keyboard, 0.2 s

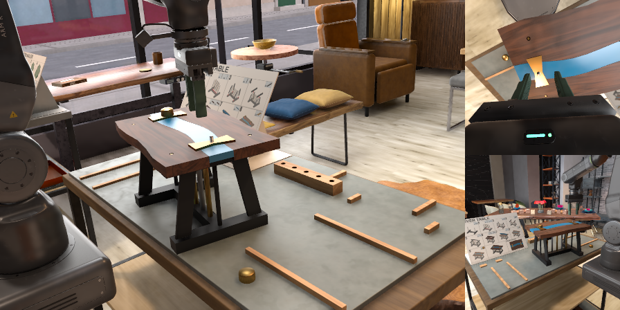R -88 232 907, 0 100 1, -32 -1 95, 46. Base. Camera 532, -3 35 94, 100 8 0

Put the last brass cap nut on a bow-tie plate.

> d17 f6 s38 q21
